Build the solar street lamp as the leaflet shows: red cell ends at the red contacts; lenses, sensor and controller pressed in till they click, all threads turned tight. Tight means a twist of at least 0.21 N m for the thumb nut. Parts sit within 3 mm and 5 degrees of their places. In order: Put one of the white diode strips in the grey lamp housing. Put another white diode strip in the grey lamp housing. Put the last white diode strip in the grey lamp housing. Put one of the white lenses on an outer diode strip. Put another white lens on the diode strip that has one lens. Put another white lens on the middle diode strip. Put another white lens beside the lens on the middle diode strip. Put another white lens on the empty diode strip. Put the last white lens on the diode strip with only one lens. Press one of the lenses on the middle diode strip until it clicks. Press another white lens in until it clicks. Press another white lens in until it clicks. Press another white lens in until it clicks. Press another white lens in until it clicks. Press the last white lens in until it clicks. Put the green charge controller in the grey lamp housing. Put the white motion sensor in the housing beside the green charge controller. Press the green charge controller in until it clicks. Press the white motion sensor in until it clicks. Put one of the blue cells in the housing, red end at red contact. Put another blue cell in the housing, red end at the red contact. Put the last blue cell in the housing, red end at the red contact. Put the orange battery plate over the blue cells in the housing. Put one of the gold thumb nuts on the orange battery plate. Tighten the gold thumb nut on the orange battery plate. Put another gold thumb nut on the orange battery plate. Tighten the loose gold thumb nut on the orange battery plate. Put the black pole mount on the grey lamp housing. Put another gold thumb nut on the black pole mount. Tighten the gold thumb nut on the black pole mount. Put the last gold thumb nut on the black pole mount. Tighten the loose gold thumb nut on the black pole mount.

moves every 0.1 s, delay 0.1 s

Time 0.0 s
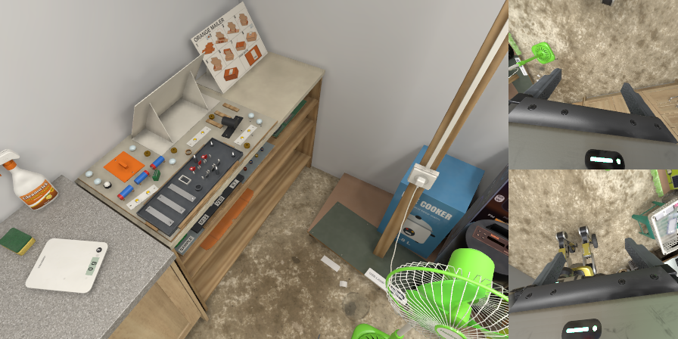C552 R621707193500600500587500549110e681686171 L530723182500600500413500451110e519683113

hold
R500499500 L500499500
R500495500e500495500 L500495500e500495500
R500490500e500490500 L500490500e500490500
R500486500e500485500 L500486500e500485500
R500482500e500482500 L500482500e500482500
R500478500e499479500 L500478500e501480500
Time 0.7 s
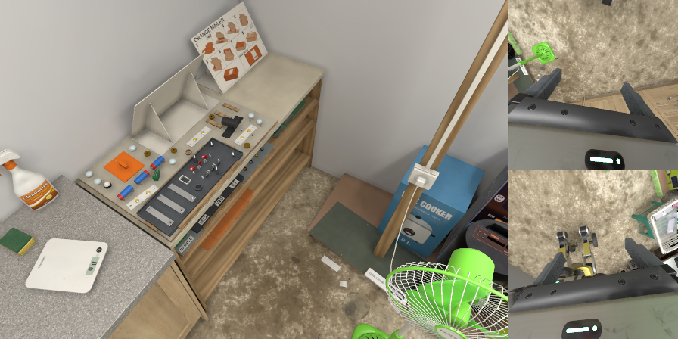C552 R621702193500600500587500549110e680680170 L530718182500600500413500451110e519677113

R500474500e497478500 L500474500e502479501
R500476500e499479500 L500476500e501479501
R500479500e500479500 L500478500e500479500
R500480500e500479500 L500480500e500479500
R500479500e500479500 L500479500e500479500
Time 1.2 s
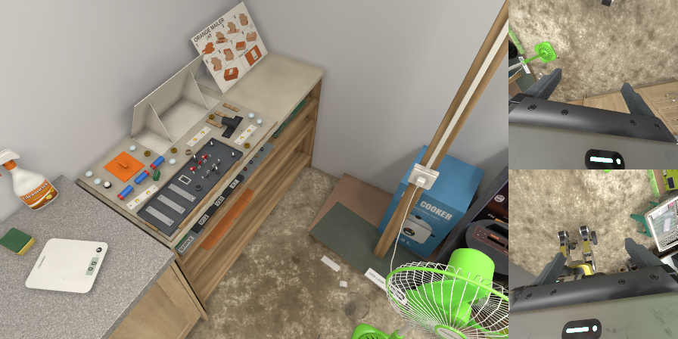C552 R621688193500600500587500549110e680668170 L530704182500600500413500451110e519666113

R500480500e501480500 L500481500e499480500
R500480500e500480500 L500480500e499480500
R500481500e500480500 L500481500e500480500
R500480500e500480500 L500479500e501480500
R500480500e500480500 L500480500e500480500
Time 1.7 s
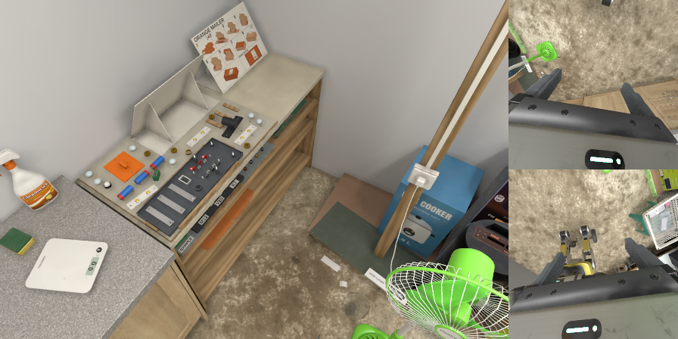C552 R621678193500600500587500549110e680657170 L530694182500600500413500451110e519655113

R500480500e500480500 L500481500e500480500
R500482500e501481500 L500482500e499480500
R500481500e500480500 L500480500e500480500
R500480500e500480500 L500480500e500480500
R500480500e500480500 L500480500e500480500
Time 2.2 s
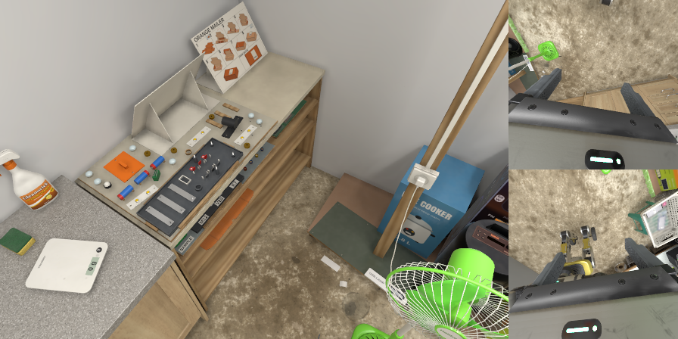C552 R621667193500600500587500549110e680646170 L530683182500600500413500451110e519644113

R500480500e500480500 L500480500e500480500
R500480500e500480500 L500480500e500480500
R500480500e500480500 L500480500e500480500
R500480500e500480500 L500480500e500480500
R500481500e500480500 L500481500e500480500
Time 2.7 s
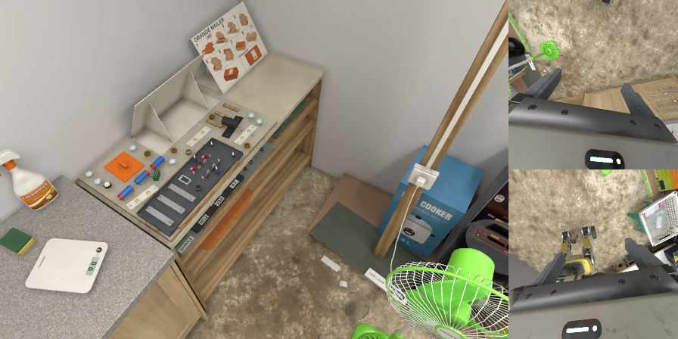C552 R621656193500600500587500549110e680635170 L530672182500600500413500451110e519633113

R500480500e500480500 L500481500e500480500
R500480500e500480500 L500481500e500480500
R500483500e501481501 L500482500e499480500
R500488500e503483501 L500487500e498481499
R500492500e502489501 L500492500e498488500
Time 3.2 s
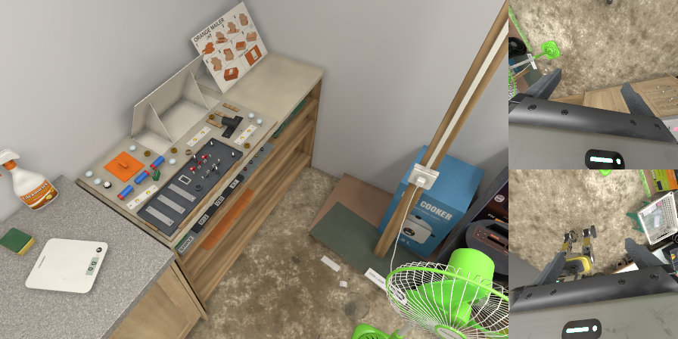C552 R621646193500600500587500549110e681625170 L530662182500600500413500451110e519622113

L500497500
hold
hold
hold
hold
B504500501
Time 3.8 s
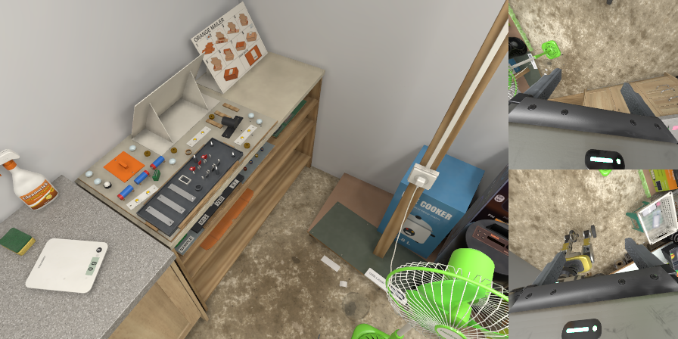C552 R621645193500600500587500549110e681624171 L530661182500600500413500451110e519621113

B511500503
B520500505
B529500507
B537500509
B543501510
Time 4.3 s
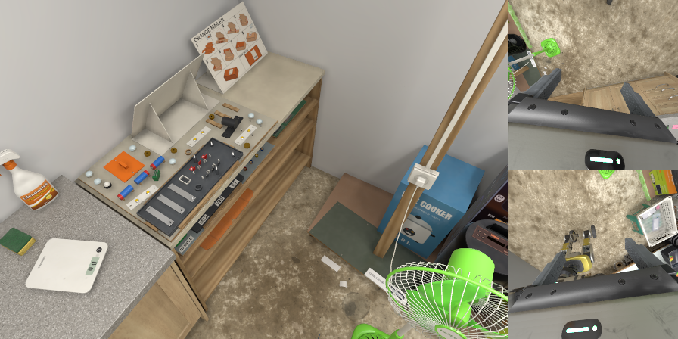C552 R615645202500600500586500550110e673624183 L524661189500600500414500450110e512621121

B549501512
B555501513
B560500515
B564501516
B567501516
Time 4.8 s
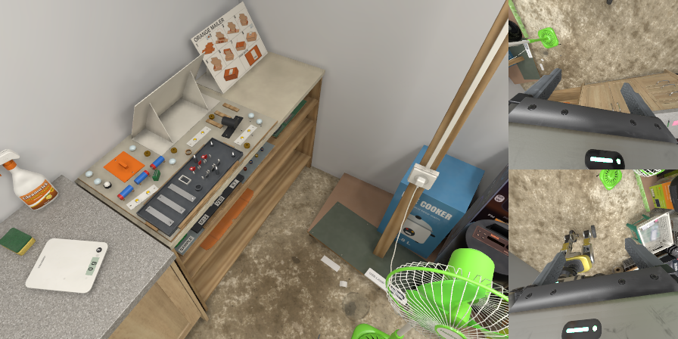C552 R594645227500600500584500555110e653624212 L505661210500600500416500445110e495621143

B569501516
B570501517
B571501518
B570501518
B569501517
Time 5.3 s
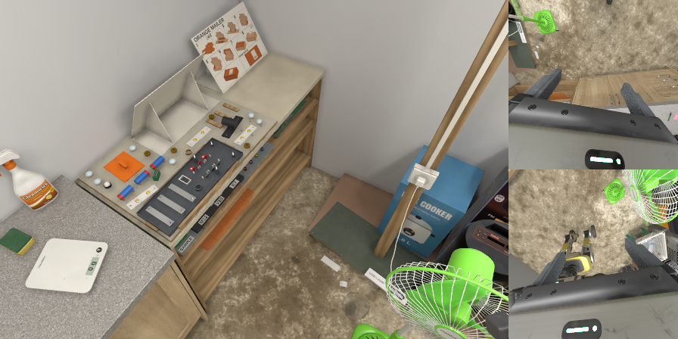C552 R563645262500600500580500561110e625624248 L475661239500600500420500439110e473621168

B566501516
B562501515
B557501514
B552501513
B547500511
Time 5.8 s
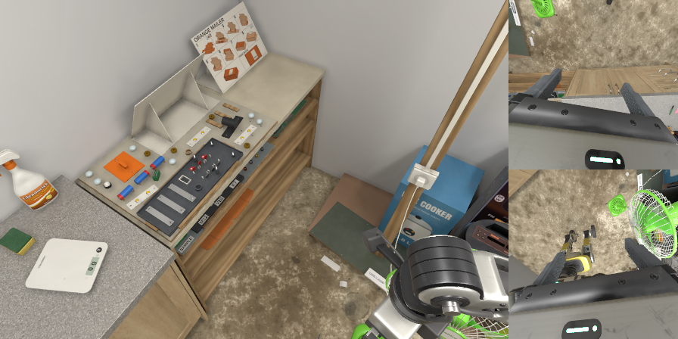C552 R539645285500600500576500565110e599624277 L452661258500600500424500435110e452621189

B540500509
B532500508
B524500506
B517500504
B509500502
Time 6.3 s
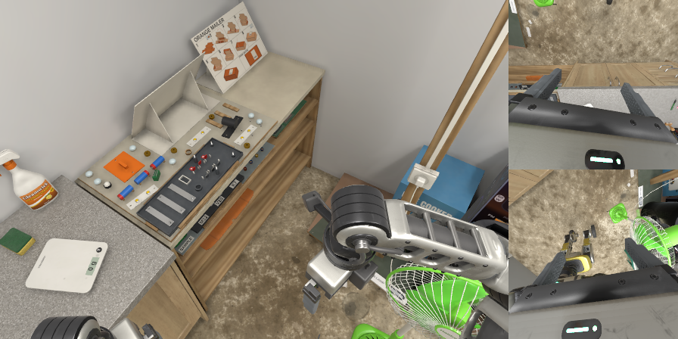C552 R523645300500600500574500567110e586624291 L437661269500600500426500433110e441621199

B505500498
B511500489
B523500478
B536499467
L498502505 B546498458
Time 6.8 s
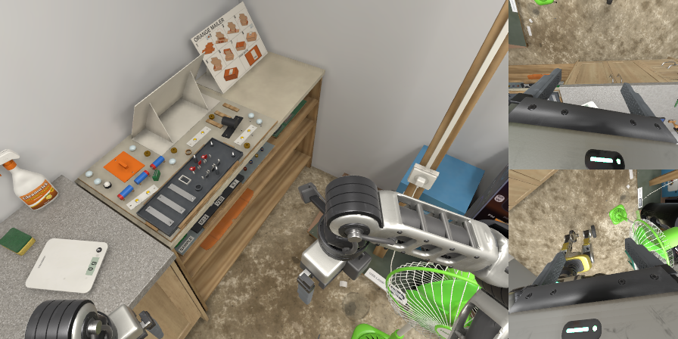C552 R523644304500600500577500564110e585624294 L436661278500600500423500436110e435621211

R500501502 B554498450
B559497444
R501500501 B563497440
B565496438
B565496438
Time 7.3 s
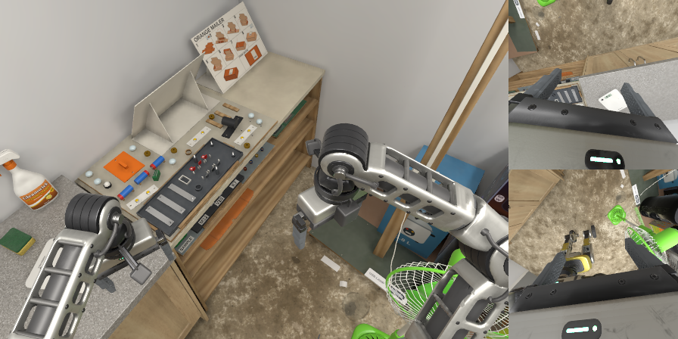C552 R527645332500600500590500545110e585624307 L436661326500600500410500455110e421621257

L501500500 B563496441
B558497446
B551498452
B542498459
B532499469
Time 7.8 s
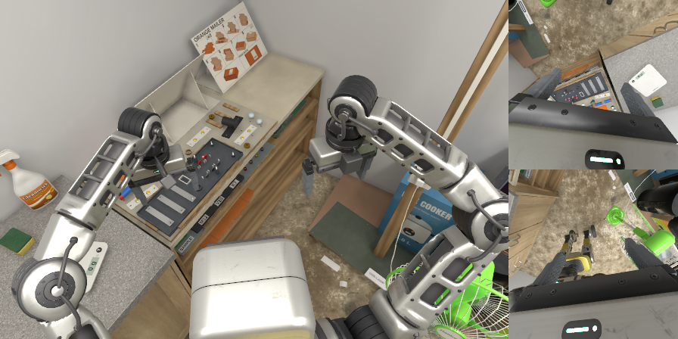C552 R535645355500600500597500526110e588624318 L445661367500600500403500474110e417621302

R500499498 B521500480
R499499498 B509500491
R498499498 L498499497
hold
hold
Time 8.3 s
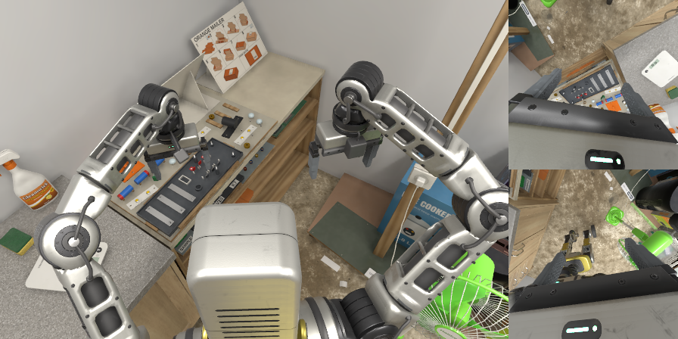C552 R537644357500600500597500523110e588624320 L447661373500600500403500477110e416621309

hold
hold
B503500497
B510500490
B520500481
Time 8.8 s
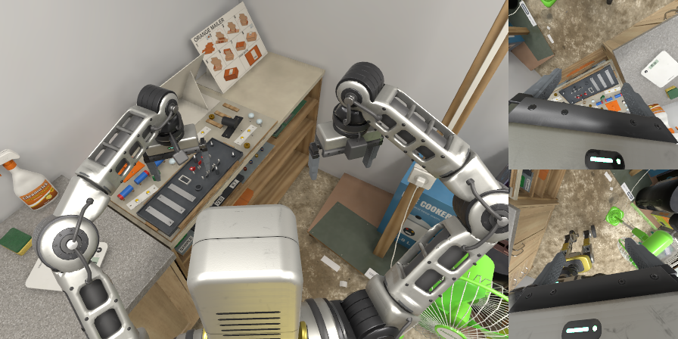C552 R538644358500600500598500522110e588624320 L448661373500600500402500478110e417621312

B529499473
L501501503 B537499465
B544498458
R501500500 B550498452
B556497446
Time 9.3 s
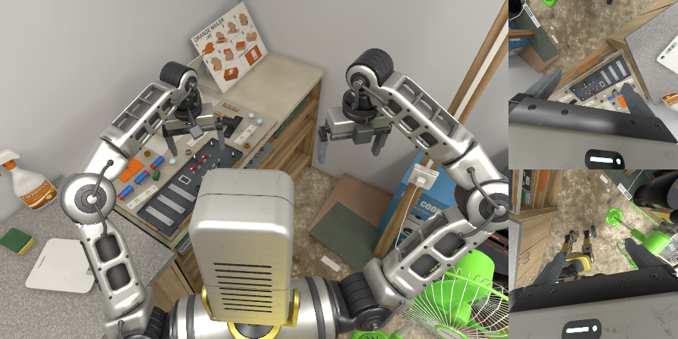C552 R545644370500600500600500510110e592624327 L458661397500600500400500490110e421621343

B561497441
B565496438
B567496435
R501500500 B569496433
B570496432
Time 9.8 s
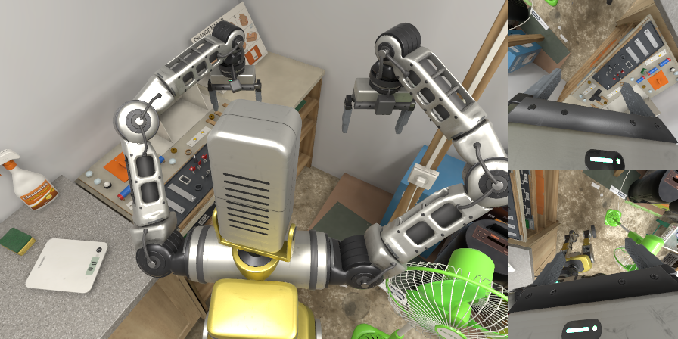C552 R567644392500600500599500484110e599624337 L489661440500600500401500516110e437621393

L501500500 B570495433
B568495435
B565496438
B561497441
B556497446
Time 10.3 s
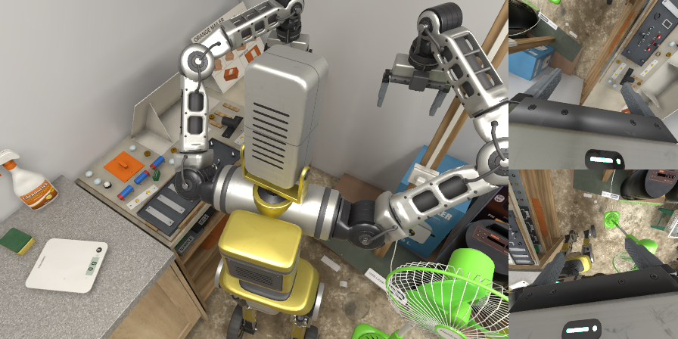C552 R589645406500600500593500463110e610624346 L524661470500600500407500537110e465621440

B550498451
B544498458
B536499465
B528499472
L498500499 B520500480
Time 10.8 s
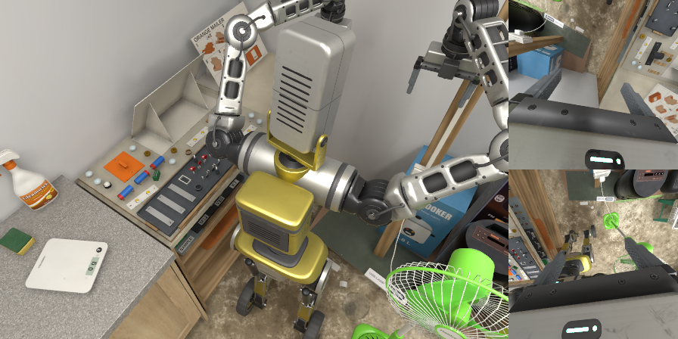C552 R608645413500600500585500447110e617624350 L555661488500600500415500553110e488621464

B512500489
R499500500 L498499500 B504500498
B501500508
B502500519
R499500501 B504500530
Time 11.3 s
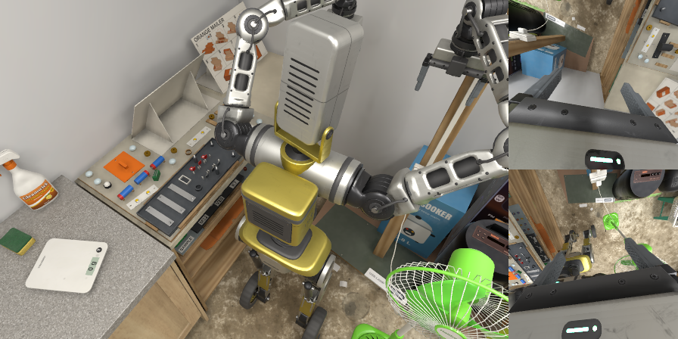C552 R610644415500600500585500447110e619624354 L557661490500600500415500553110e489621467

R500500503 L500501502 B505500540
B507501549
B508501557
L499500501 B509500564
R500501501 B509500570
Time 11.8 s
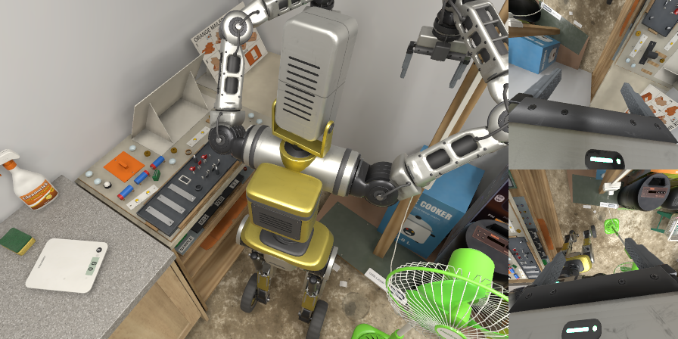C552 R603644435500600500593500463110e624624378 L538661499500600500407500537110e475621464

B510501575
R499500500 B510501578
L499500500 B510501579
B510501579
L500500499 B510501577
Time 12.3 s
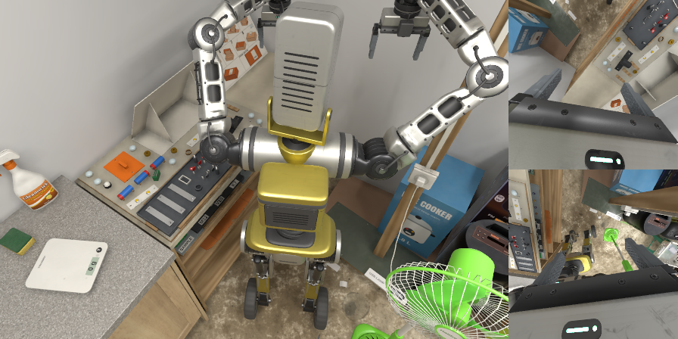C552 R586645463500600500600500491110e622624415 L506661506500600500400500509110e455621454

B509500573
B509500568
B508500562
B507501555
B506501547
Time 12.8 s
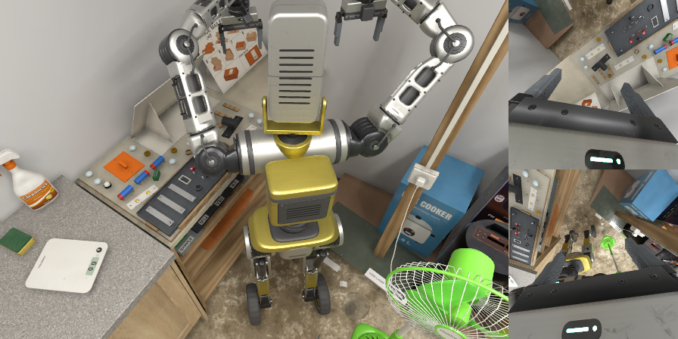C552 R563645485500600500598500519110e613624444 L474661503500600500402500481110e441621441

B505500537
R501500500 L501500500 B503500526
R502500500 B502500515
R502500499 L502500500
hold
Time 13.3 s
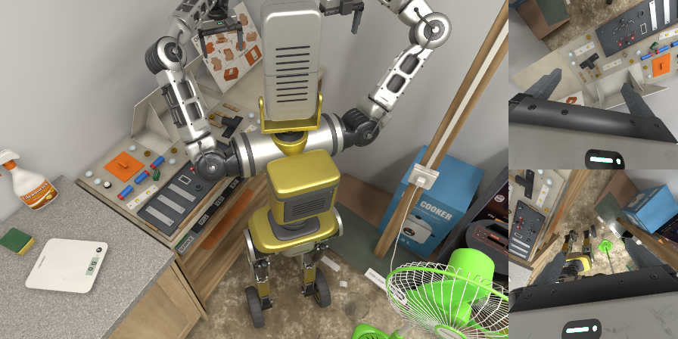C552 R555645490500600500596500527110e608624454 L464661500500600500404500473110e437621435

hold
hold
hold
hold
hold
R500501500 L500501500
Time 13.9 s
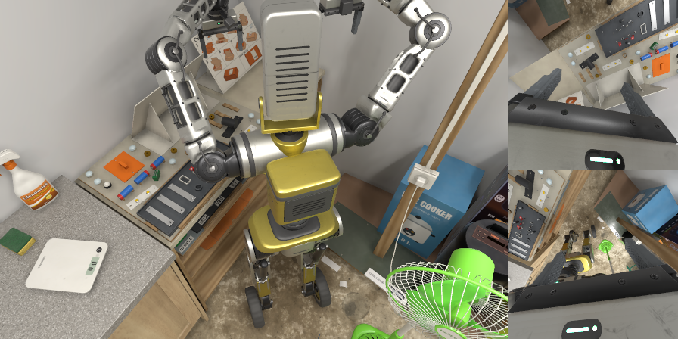C552 R555645490500600500596500527110e608624454 L465661501500600500404500473110e437621436

R500506500e500506500 L500506500e500506500
R500513500e500514500 L500513500e500514500
R500520500e500520500 L500521500e500520500
R500526500e502523500 L500525500e498522500
R500527500e503524501 L500526500e498522500
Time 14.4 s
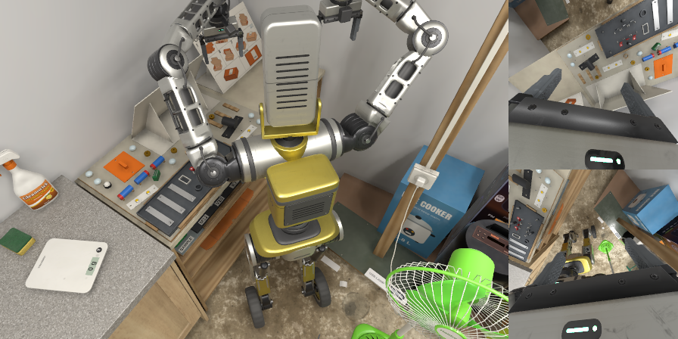C552 R555653490500600500596500527110e608632454 L465670500500600500404500473110e436629436

R500522500e501522501 L500522500e499521500
R500519500e500520500 L500520500e500520500
R500519500e499519499 L500519500e500520500
R500520500e500520499 L500520500e500520500
R500518500e499520500 L500518500e501520500
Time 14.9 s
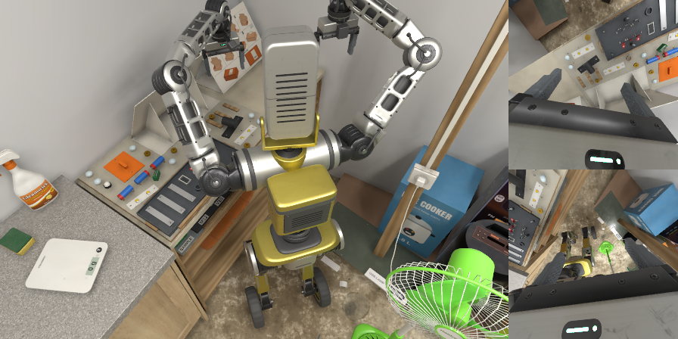C552 R555665490500600500596500527110e609643454 L465681500500600500404500473110e436640436

R500513500e497517500 L500513500e503518500
hold
hold
hold
hold
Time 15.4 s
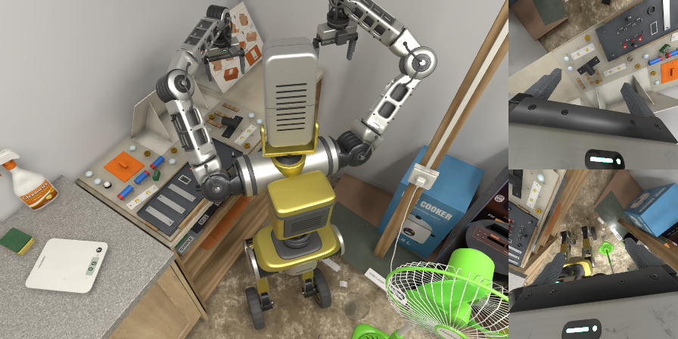C552 R555668489500600500596500527110e608647454 L465684500500600500404500473110e437644436

hold
L499501500
L498503500499499499500
L496507500498497498500e492506502
L493511499498495497500e485510504
L489515498497494496500e480513504
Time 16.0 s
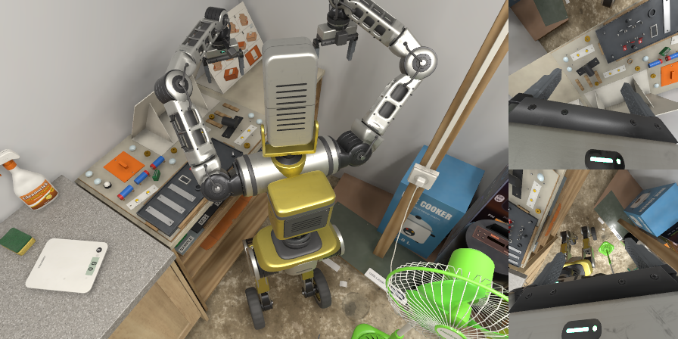C552 R555668490500600500596500527110e608647454 L463687500503600498405502469110e433647436

L486518497496492494500e476516504
L484522496495490493500e471520504
L481525495494488493500e468525503
L478528494494486493500e465529501
L475530492494484493500e463533497
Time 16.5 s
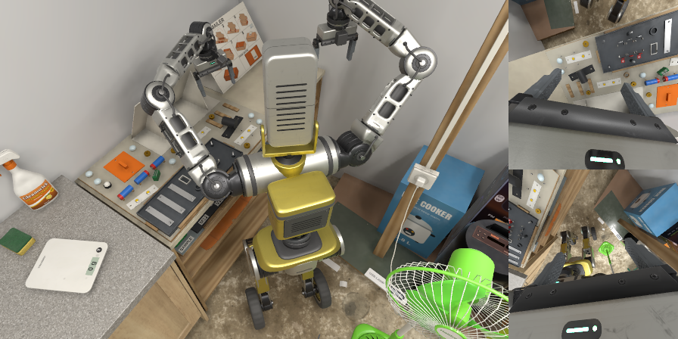C552 R555668490500600500596500527110e608648454 L454699498516598491414510450110e417659437

L473531490493482493500e462537493
L470532488493479494500e462540488
L467533485494477495500e463542483
L465534482494475495500e464543475
L462533479494473496500e468541470
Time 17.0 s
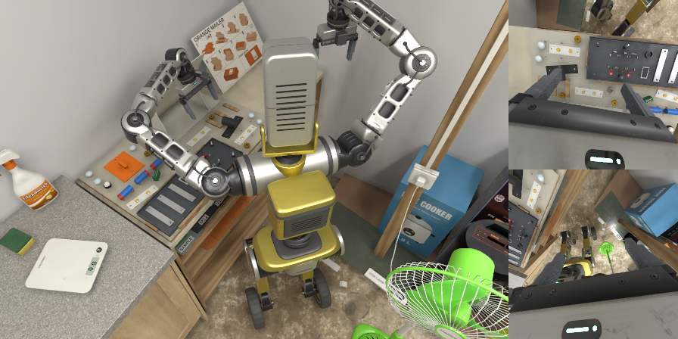C552 R555668490500600500596500527110e608647454 L437717490532594490442511419110e397681428

L460532476494472498500e472538464
L459531473494471501500e477536461
L459529470493470502500e481530455
L458526467494469504500e486522454
L459523465494469506500e490517452
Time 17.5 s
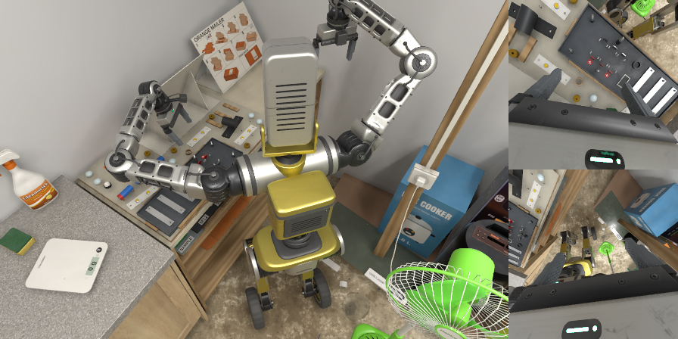C552 R555668490500600500596500527110e608647454 L413735471533594500500500400110e386698404

Re498501500 L461519464494470507500e494513453
L463515463494472508500e497506455
L465511463495474510500e501501457
L468507465496476510500e503498461
L472503467496478510500e505497466
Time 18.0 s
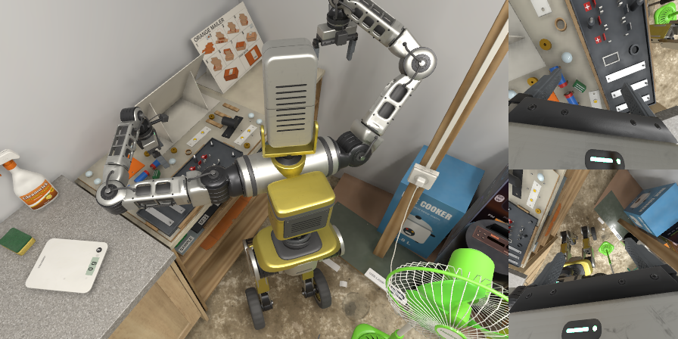C552 R555668489500600500596500527110e608648454 L397741453518598504546495411110e386701380

Re501499499 L476501470496481510500e506493471
L481500474496484509500e506491476
L484498477497487508500
L487497483498490507500
L492498490499494504500
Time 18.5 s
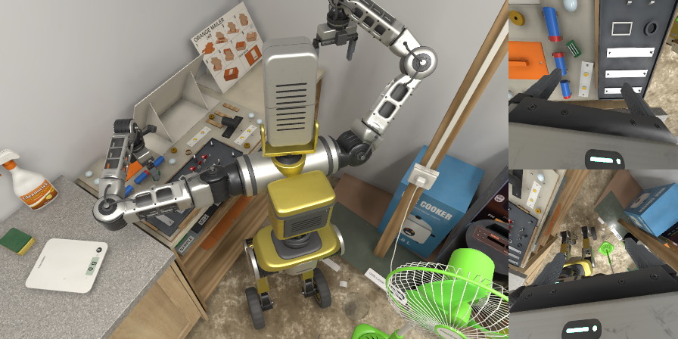C552 R555668489500600500596500527110e608647454 L387740439502600501569499428110e390697368

L496499495499497502500
L499500498
hold
L500500500500500500500
hold
L499498500500500500460
L497493497500500500460
